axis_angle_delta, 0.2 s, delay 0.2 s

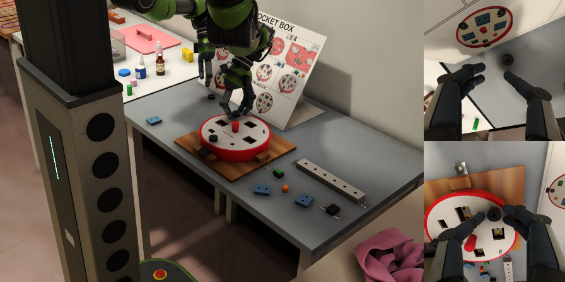R 411 56 72, 1 0 -100, 100 -3 1, 30, tips 0 -25 146, 12 22 146, -12 23 146. L 486 296 67, 4 6 -100, -48 -87 -7, 32, tips 0 25 145, 12 -24 147, -12 -24 146. Base. Camera -493 -922 836, 53 65 -55, 77 -63 1

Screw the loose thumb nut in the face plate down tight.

right position: 0.0 0.0 0.0; rotation: 0.00 0.00 1.00 55.1; gripper: 3.0; thumb: 0.0 0.0 0.0; index: 0.0 -0.1 0.0; middle: 0.0 -0.1 0.0
left position: 0.0 0.0 0.0; gripper: 3.2; thumb: 0.0 0.0 0.0; index: 0.0 0.1 0.0; middle: 0.0 0.0 0.0
base: 0.0 0.0 0.0
